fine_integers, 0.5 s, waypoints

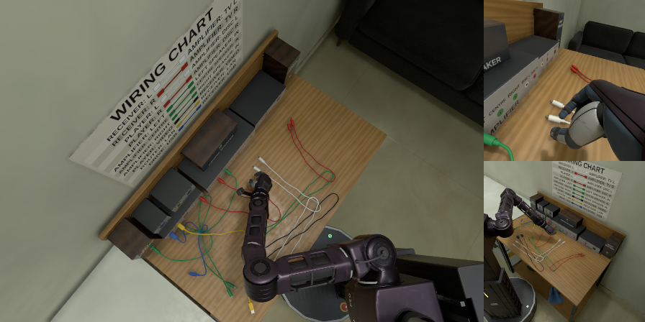R 339 -465 91, 33 -38 -87, -75 -66 0, 7, tips 13 26 104, 13 54 105, 6 36 62, -8 34 56, -18 33 50. Base. Camera 410 -252 1240, -3 -24 -97, -99 14 0
33855,-46463,9089,25872,-11764,6946,673,1296,2551,10409,1283,5360,10538,559,3607,6240,-804,3399,5556,-1796,3274,5016,0,0,0

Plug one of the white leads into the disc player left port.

26554,-52140,6850,25296,-12745,6778,1044,1292,2280,10456,1240,5586,10576,555,3610,6281,-809,3414,5540,-1760,3297,4983,3,16,-1
